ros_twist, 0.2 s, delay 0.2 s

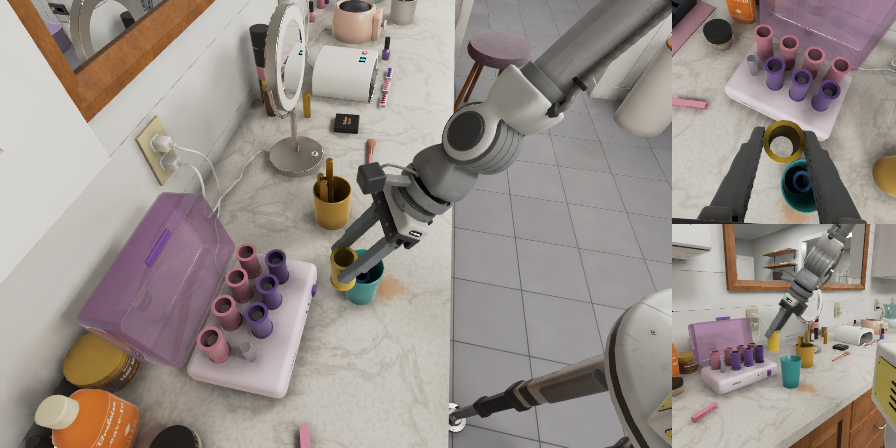R 441 342 1048, 22 54 -81, 92 -39 0, 39. Camera 223 501 1484, 51 -34 -79, -54 -84 1

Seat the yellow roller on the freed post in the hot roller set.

twist: {linear: {x: -0.008, y: 0.224, z: -0.008}, angular: {x: 0.03, y: -0.02, z: 0.54}}
gripper: {position: 0.000}
